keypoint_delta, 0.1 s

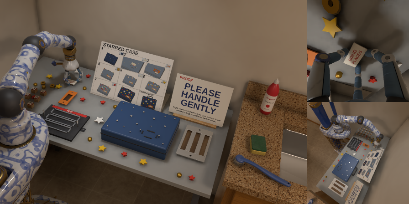R -373 1197 1619, -1 100 -1, 38 1 93, 47, tips 0 -34 147, 24 15 147, -28 17 146. Base. Camera 1215, 6 63 77, 100 -9 0

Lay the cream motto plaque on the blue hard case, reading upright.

R500500500506500514494500485t500505499i501500499m503497499 B500500500
